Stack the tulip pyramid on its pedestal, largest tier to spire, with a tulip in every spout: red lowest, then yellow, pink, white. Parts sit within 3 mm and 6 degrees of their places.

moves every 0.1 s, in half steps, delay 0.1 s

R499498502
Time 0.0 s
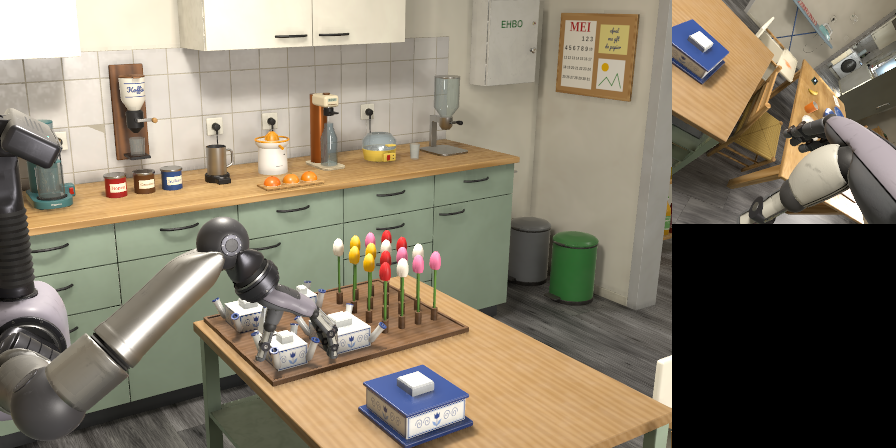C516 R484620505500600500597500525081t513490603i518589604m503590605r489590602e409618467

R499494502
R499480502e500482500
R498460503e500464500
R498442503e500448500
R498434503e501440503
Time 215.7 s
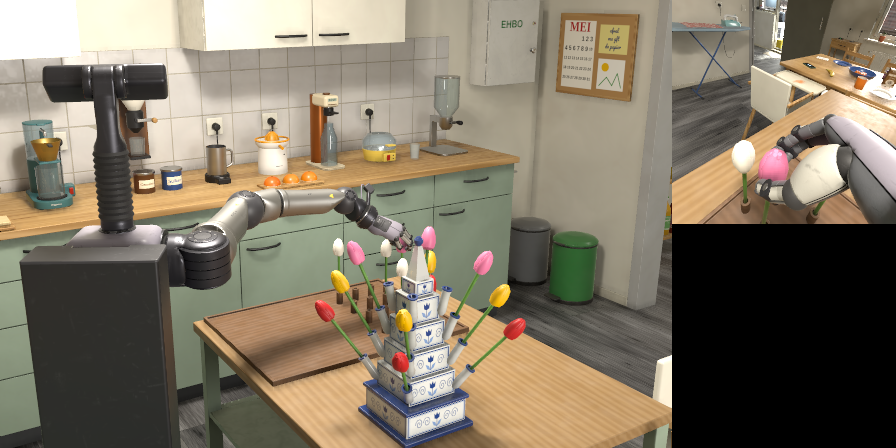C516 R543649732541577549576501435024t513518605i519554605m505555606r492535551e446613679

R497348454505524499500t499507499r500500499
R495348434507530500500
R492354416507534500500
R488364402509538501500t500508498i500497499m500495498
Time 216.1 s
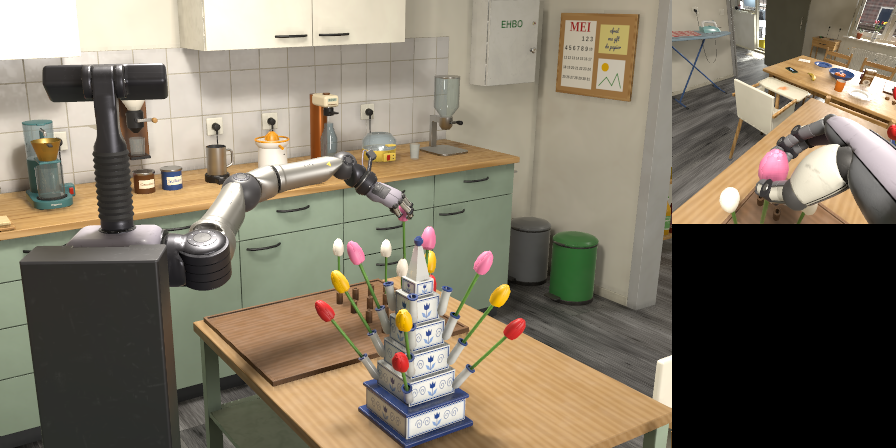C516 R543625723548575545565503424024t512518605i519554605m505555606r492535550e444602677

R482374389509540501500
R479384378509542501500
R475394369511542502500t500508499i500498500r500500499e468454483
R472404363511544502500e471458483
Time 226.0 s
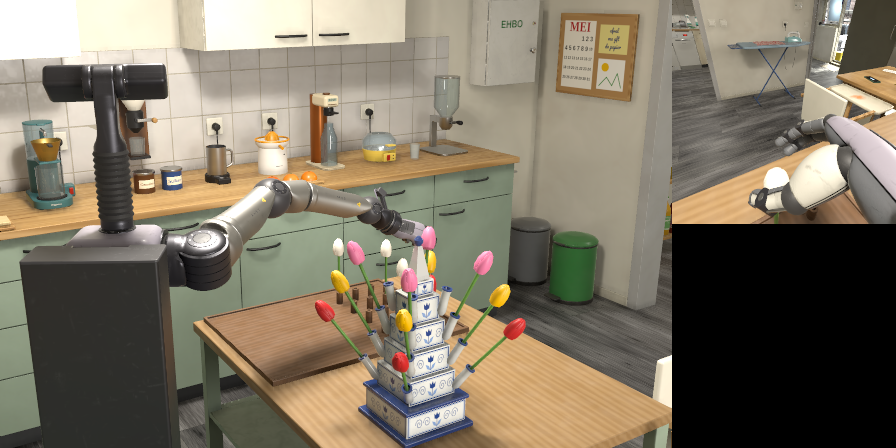C516 R554654739524569568594500467050t513508605i520570606m505571606r492534555e462607673

hold
hold
R498496496
R499496495
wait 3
R497512498t500503500i500496500m500495500
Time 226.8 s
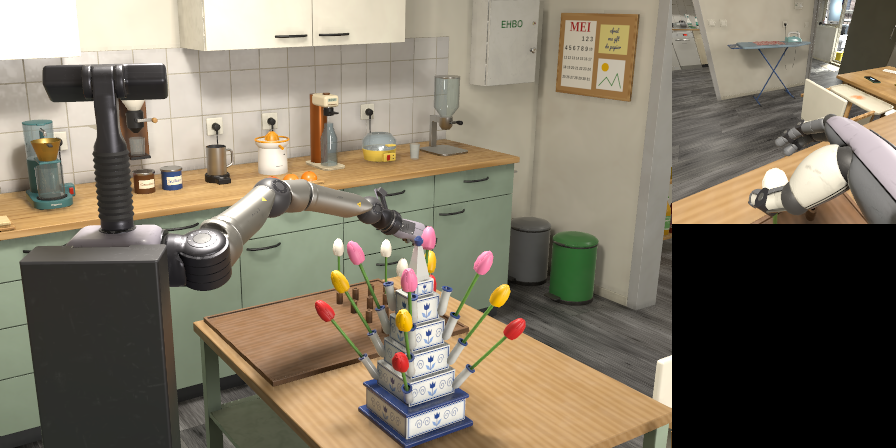C516 R554654738524569568594500467050t513508605i520570606m505571606r492534555e462606673

R497526498t500504500
R497536498i500496500m500494500
R497536498502500501500t500504500i500495500m500494500
R497530498t500504500i500495500m500494500
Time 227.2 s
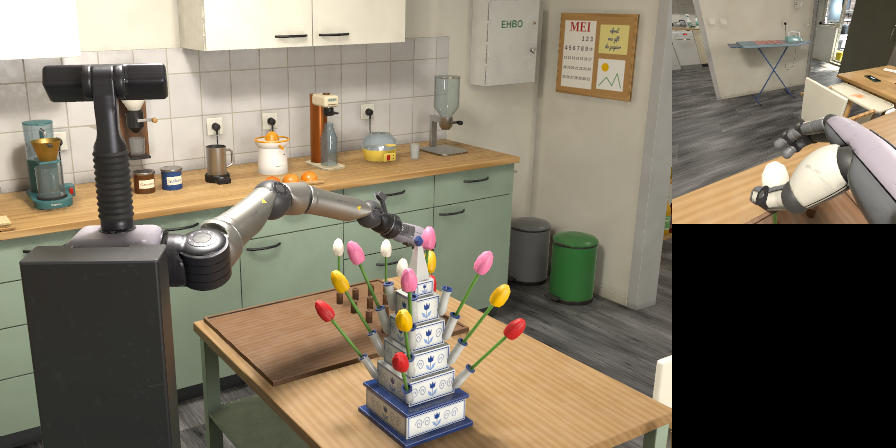C516 R554658738524570568594500467042t513511605i520566606m505565606r492534555e462609674

R498522496t500504500i500494500m500494500
R498514496t500504500i500494500m500494500
Rt500505500i500494500m500494500
Rt500505500i500494500m500494500
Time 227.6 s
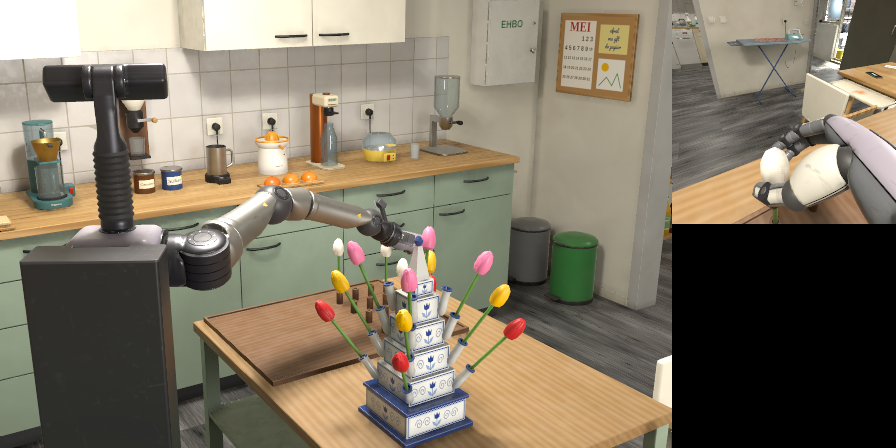C516 R554662738524569568594501467030t513516605i520559606m505558606r492534555e463611674

Rt500506500i500494500m500494500
Rt500501499i500494499m500499499
Ri500495500
Rt500508498i499498499m500495498
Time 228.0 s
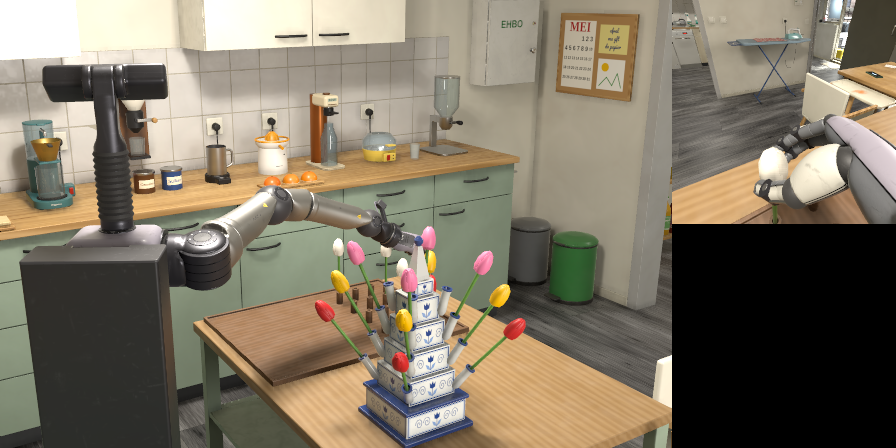C516 R554662738524569568594501467026t513516605i520554606m505556606r492534555e463611674

Rt500511498i499498499r500500498
Rt500510499i499499499
Rt500508499i500498499r500500497
R498484499
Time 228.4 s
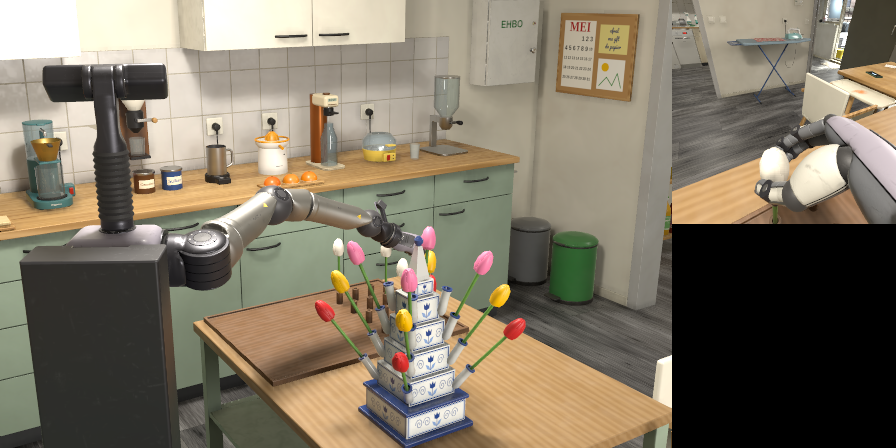C516 R554662738524569568594501467024t513518605i520554605m505555606r492534553e463611674

R498464499t500508499i500497499r500500498
R498438496
R499420490500502500500r500501499
R506410466500510500500r500501499
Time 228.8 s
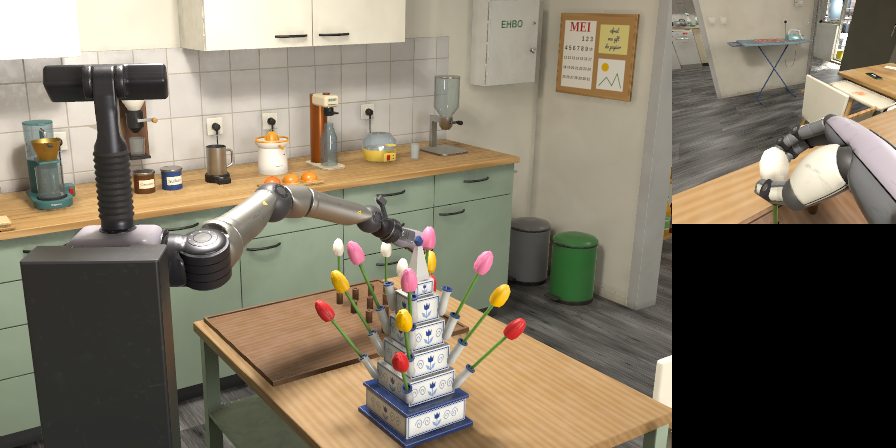C516 R554657738523569568594501467024t513518605i520554605m505555606r492534551e462606673

R520408431501520503500
R530410395501528505500r500501499
R536416368500534507500
R536424354499538509500
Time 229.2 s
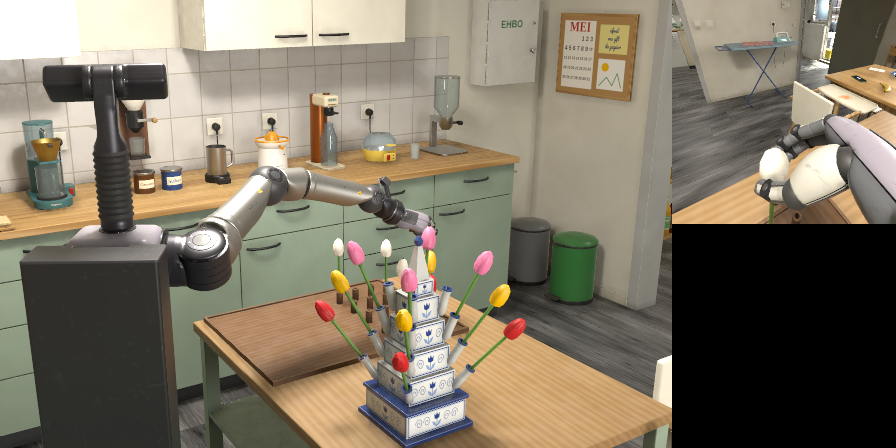C516 R558642727530569566590502457024t513518605i520554605m505555606r492535550e460594670

R534430348499542509500
R530436343498544511500
R527438341498544511500
R523440339498544511500
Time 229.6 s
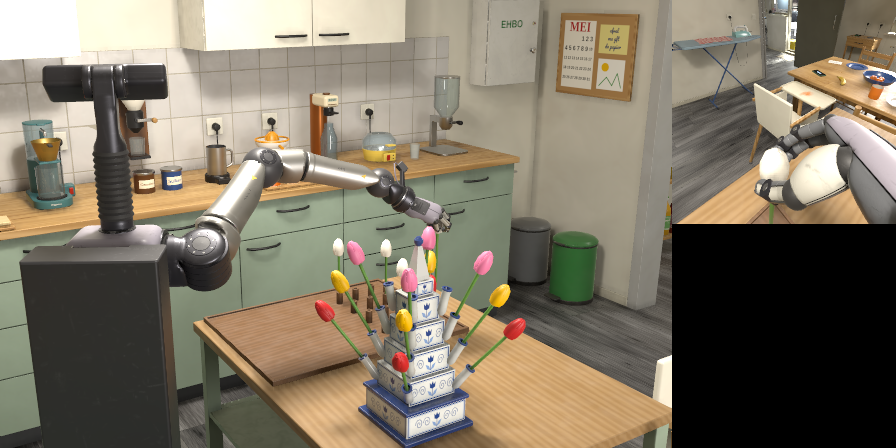C516 R564631702540572557578507438024t513518605i520554605m505555606r492535550e458585666

R519440339497546510500
R514442339497546510500
R510442338497546510500
R507440339496544511500
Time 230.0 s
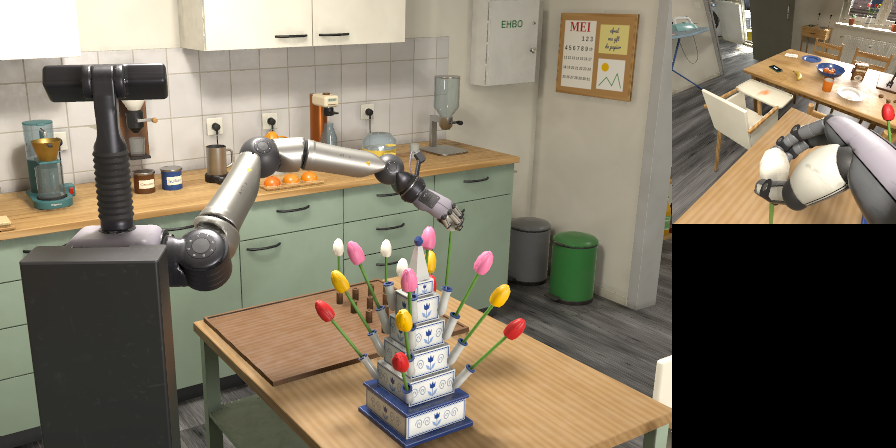C516 R568622676549575545559510420024t513518605i520554605m505555606r492535550e458579662

R503440339496544511500
R500438339494544510500
R494438341494542510500
R492436342492540509500
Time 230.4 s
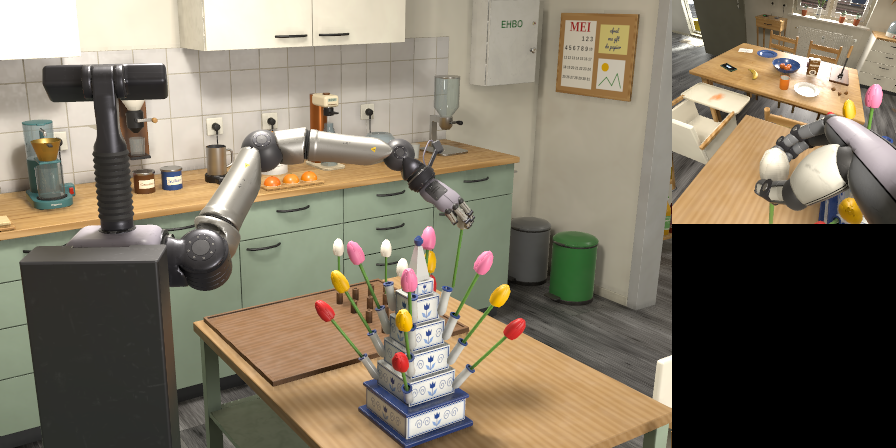C516 R569612649553579531538511408024t513518605i520554605m505555606r492535550e461575657

R486436343494540510500
R483434344492538509500
R480434346493536508500
R477436351493532508500
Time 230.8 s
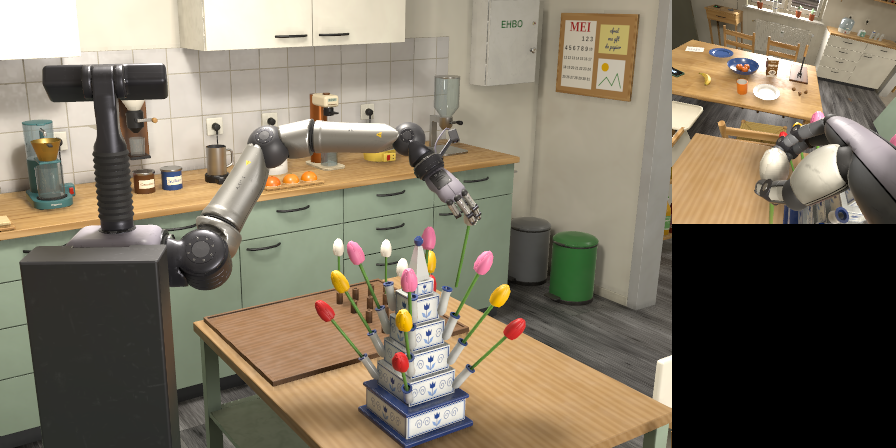C516 R568603626554582518519510402024t513518605i520554605m505555606r492535550e464573652

R474438364494528506500
R474448382496522507500
R477458405495518504500
R481472433496512502500t501509498
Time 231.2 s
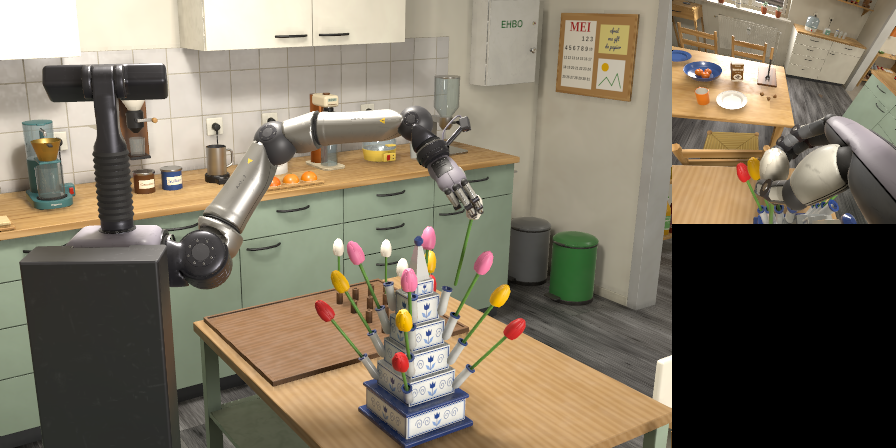C516 R564593601552585506501507400024t513518605i520554605m505555606r492535550e469569642

R486484461497508501500
hold
R494496494
hold
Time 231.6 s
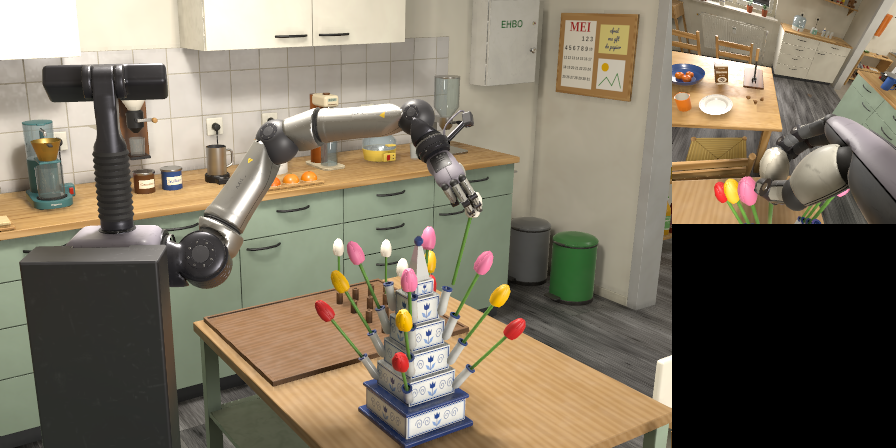C516 R562590594552586503496506400024t514518605i520554605m505555606r492535550e469568641

hold
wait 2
R496498502
R495500504
hold
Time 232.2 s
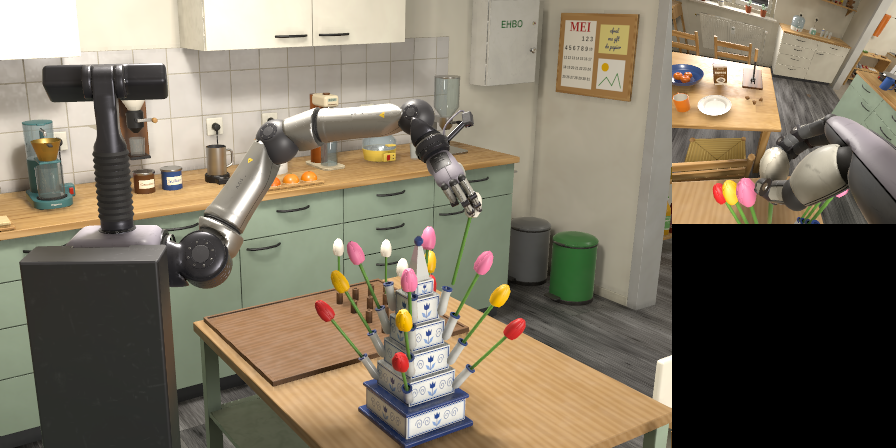C516 R562590594552586503496505400024t514518605i520554605m505555606r492535550e469568641

hold
hold
hold
R498500499501500505500
R498504499504500509500
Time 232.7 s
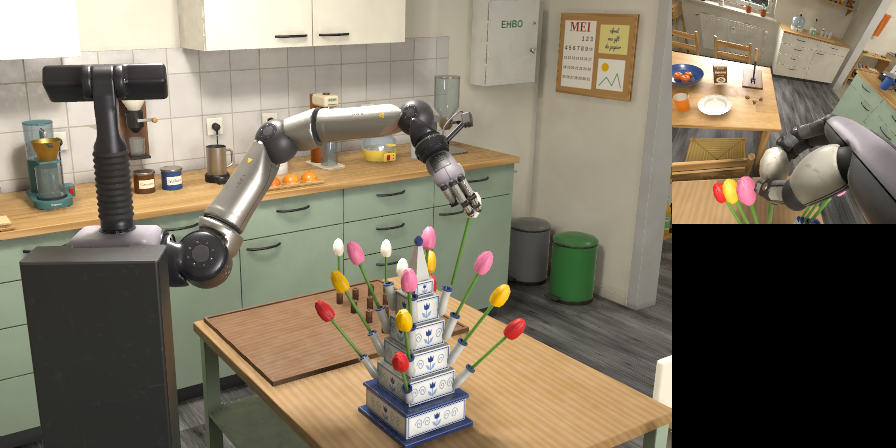C516 R562591594551586503496506400024t514518605i520554605m505555606r492535550e469568641

R499508497
R498510499501500505500
R495514501
R492518502
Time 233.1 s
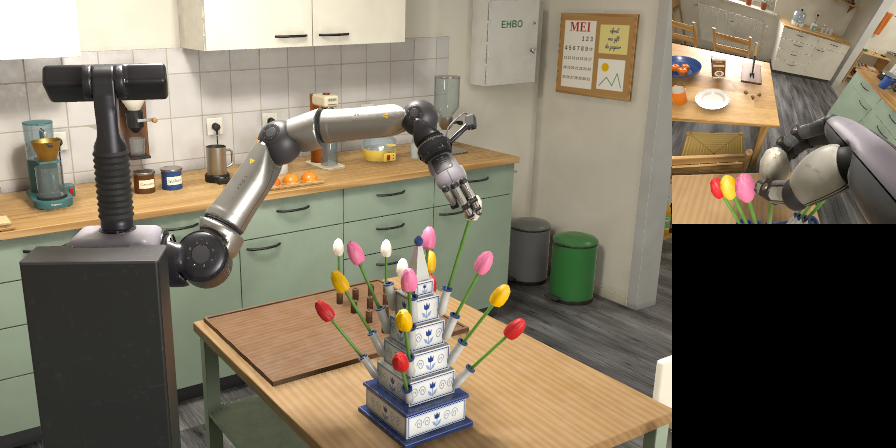C516 R562593594548588504496507400024t514518605i520554605m505555606r492535550e470569640

R489526503t499508499m500494498
R489536503
R488540505
R488540505
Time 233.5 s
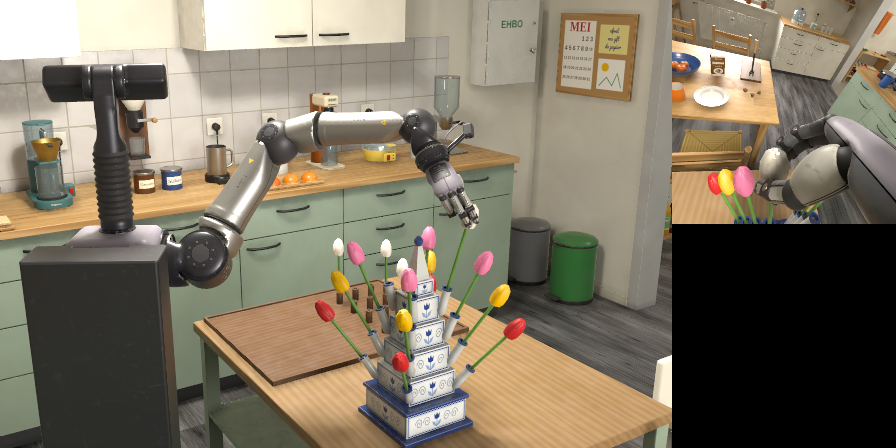C516 R561598595548588504496507400024t513518605i520554605m505555606r492535550e469569642

R489534503
R489528503
hold
hold
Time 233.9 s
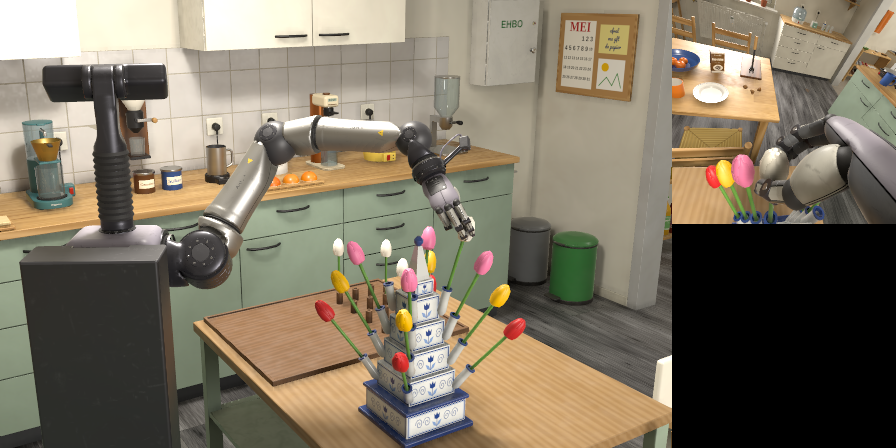C516 R559603595548588504496507400024t513518605i520554605m505555606r492535550e468570644

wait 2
Rt500506499i499498500m500496499
Rt500502500i500499500m500499500
R498498499t500499500i500501500m500501500
R500494500t500498500i500502500m500502500
R504476498t499497500i500504500m500504500
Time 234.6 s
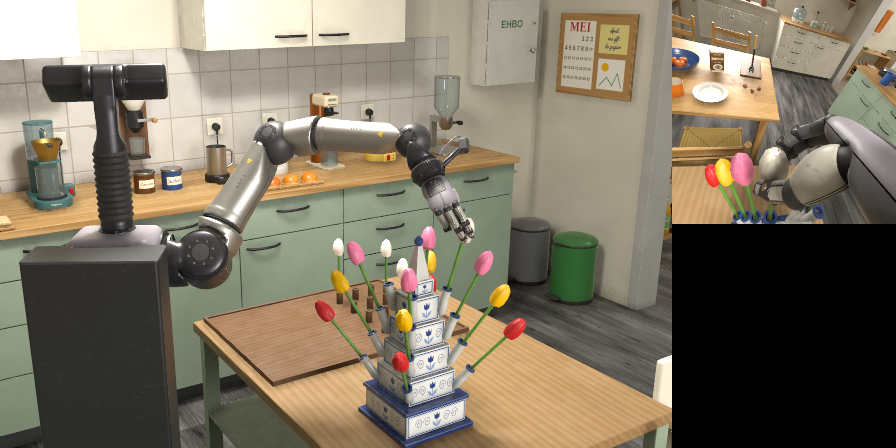C516 R559603595548588504496507400027t514516605i520555605m505556606r492535550e468570644

R507458500t500496500i500505500m500505500
R504446505t499490499i500514500m500513499r500499503
R499446521t499493499i500513500m500512499r500499504
R486458564500496500500r500499504
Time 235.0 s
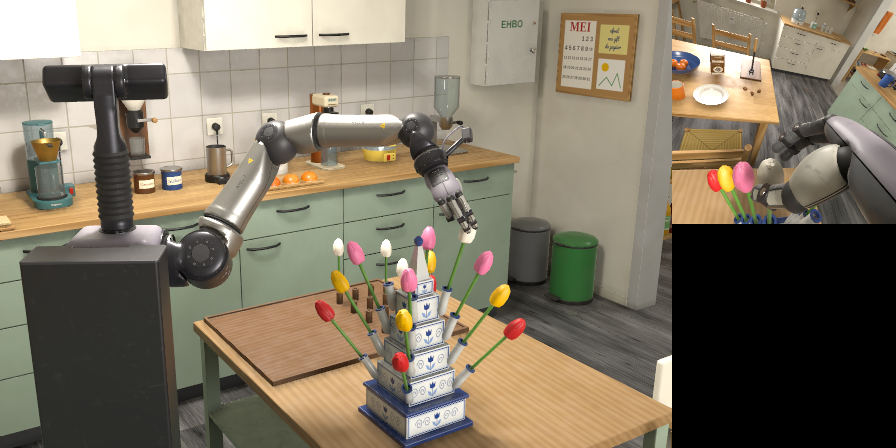C516 R560596596548588504496507400046t513509604i520567606m505567606r492534552e469569642

R473474612502492501500t500499500r500499503
R468496648502484504500
R469516665501480505500
R477536668502474508500r500500501
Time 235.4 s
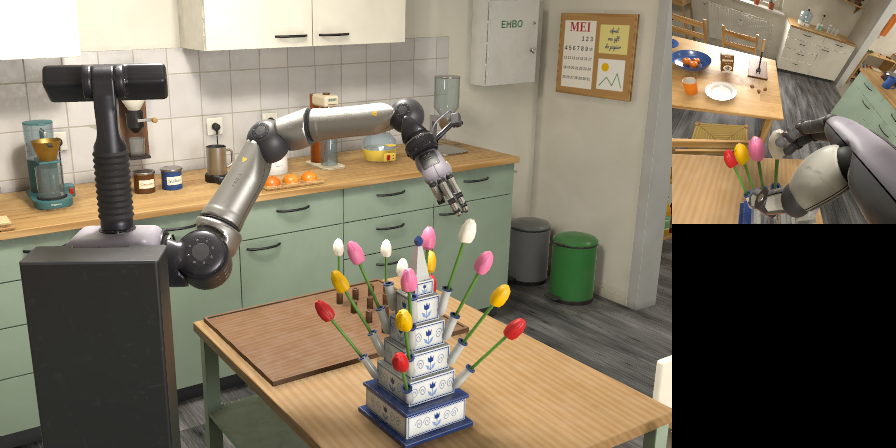C516 R557594613547588507501507400051t513507604i520570605m505571605r492533555e464569648

R482552664502470508500
R487566660502468508500
R486572657499466509500
R487580655498462508500
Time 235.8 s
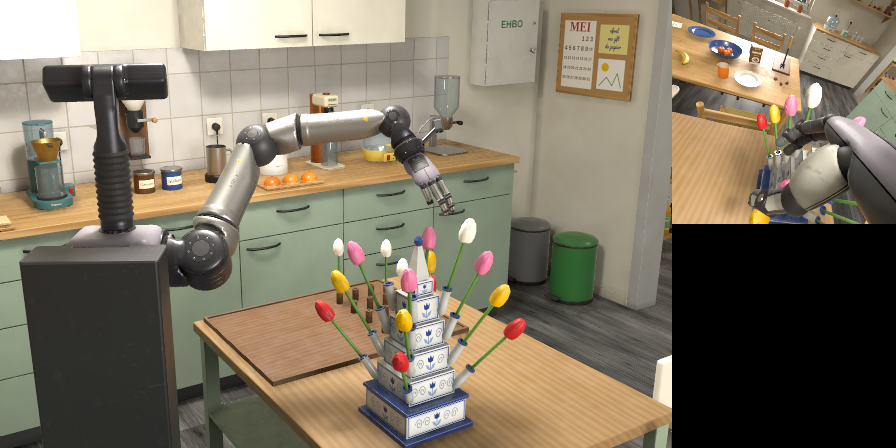C516 R554604643540590515519508402051t513507604i520570605m505571605r492534556e456575658

R489584652498460508500
R487590648495460509500
R486594645493460508500
R483598643491460507500
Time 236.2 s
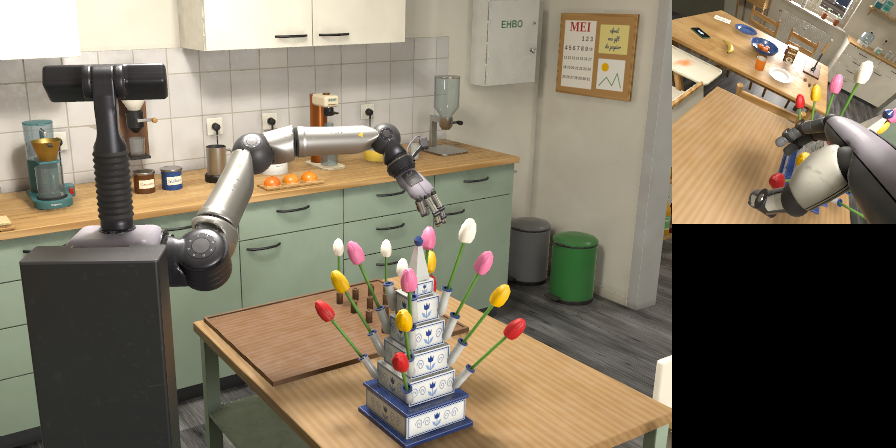C516 R553616665533592520538507408051t513507604i520570605m505571605r492534556e454579663

R478600643491458507500
R471602639491460507500
R467602634490462506500e498570538
R464600623491466504500
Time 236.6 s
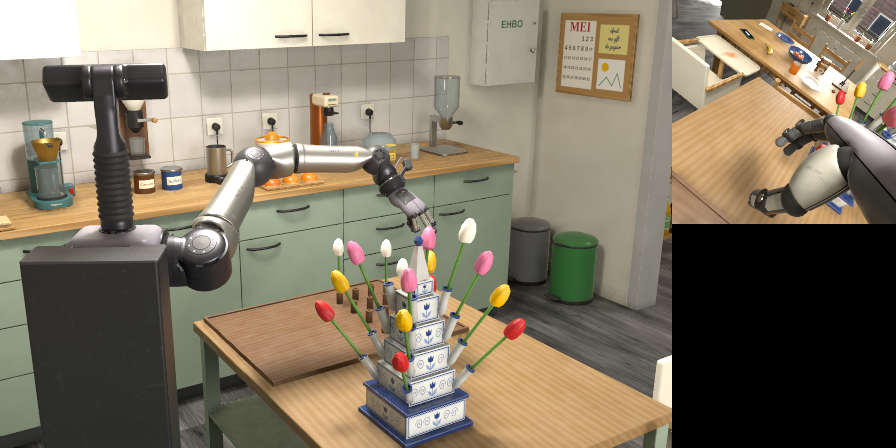C516 R548635691524595521559503420051t513507604i520570605m505571605r492534556e453590671

R464594609491472504500
R465580586493480503500
R471566564496486502500
R479544539
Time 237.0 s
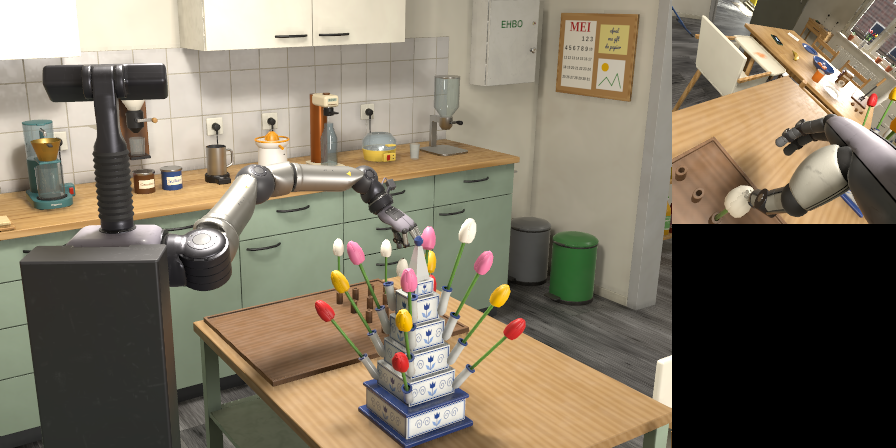C516 R543648706520596519569500427051t513507604i520570605m505571605r492534556e453599675

R486528520500496500500
hold
hold
hold
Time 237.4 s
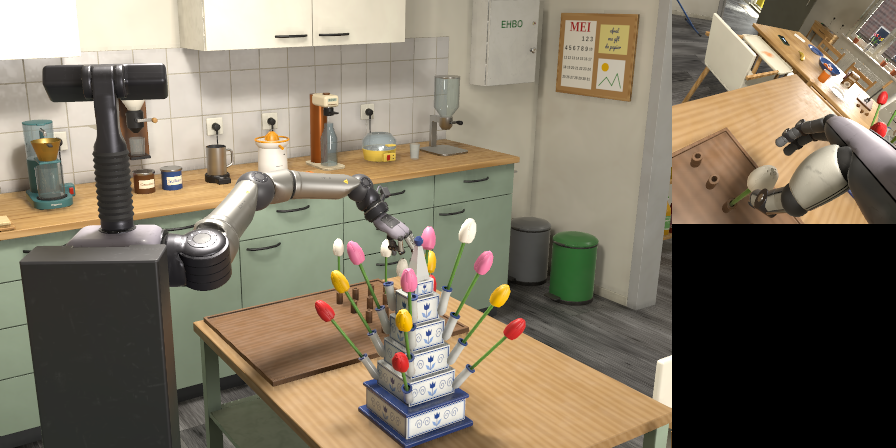C516 R541653710519596519571500429051t513507604i520570605m505571605r492534556e453603676

hold
hold
hold
R499496497
R500496496
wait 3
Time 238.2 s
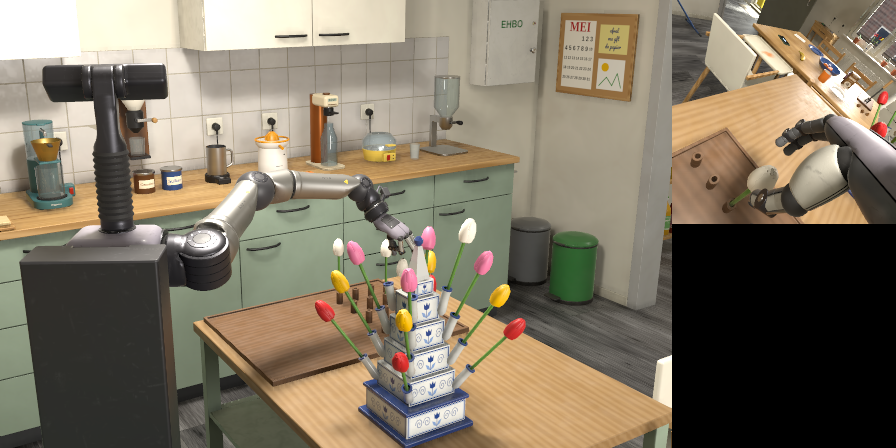C516 R542653710519596519571500429051t513507604i520570605m505571605r492534556e453603676

hold
R497512498t500505500i500495500m500495500
R495528497
R494538499498500499500t500505500i500495500m500495500
R494538499t500504500i500495500m500495500
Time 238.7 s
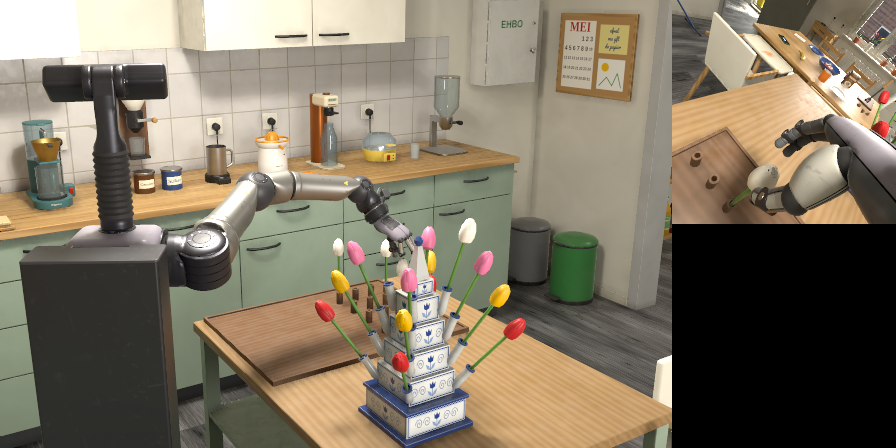C516 R542655710519596520571500429044t513510604i520567605m505568605r492534556e453604676

R497530498t500504500i500495500m500495500
R497524498t500504500i500495500m500495500
Rt500504500i500494500m500495500
Rt500504500i500494500m500495500
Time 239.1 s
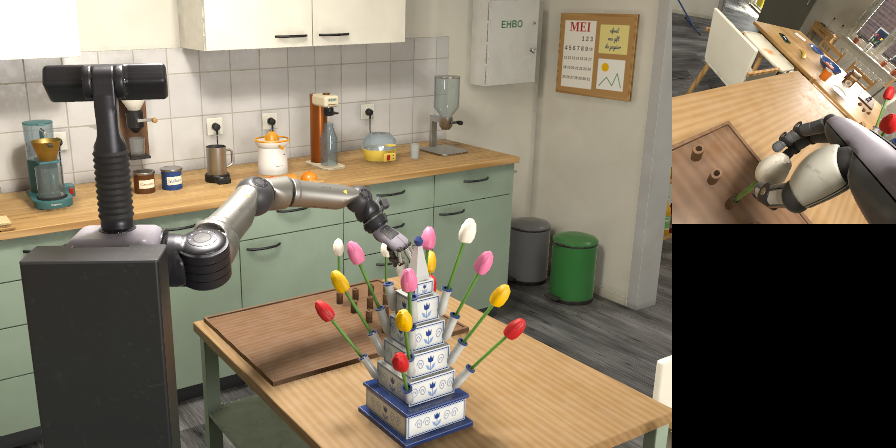C516 R541661710519596519571500429033t513515604i520561605m505561605r492534556e452607677

Rt500504500i500494500m500495500
Rt500504500i500494500m500495500
Rt499500500i500494500m500499500
Rt500502500i499499500m500499500
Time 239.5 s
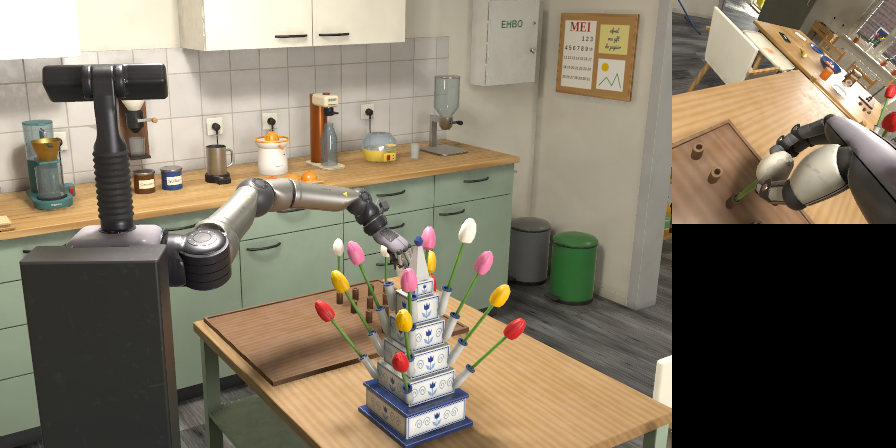C516 R541662710519596519571500429025t513518605i521554606m505557606r492534556e452607677

Rt500507499i499498499m500497499r500500499
Ri499499499m500498499r500500497
Ri500497499m500497499
hold
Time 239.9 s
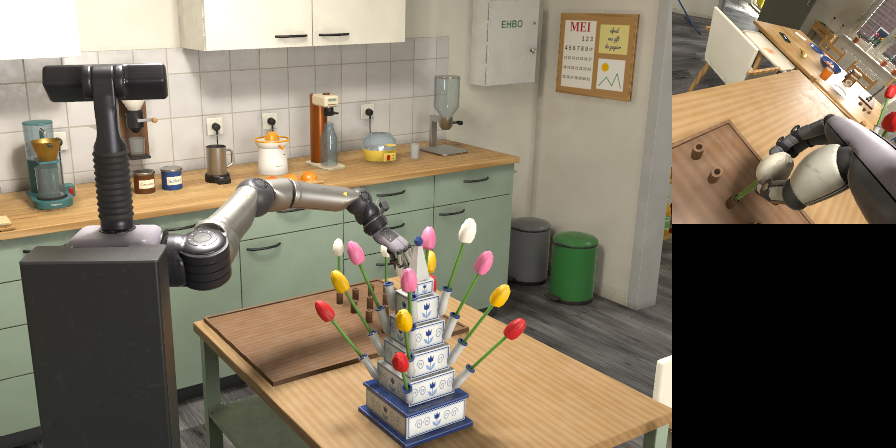C516 R541662710519596519571500429024t513518605i520554606m505557605r492534554e452607677

R499486497m500496499r500501498
R499464497
R499438495
R499416490
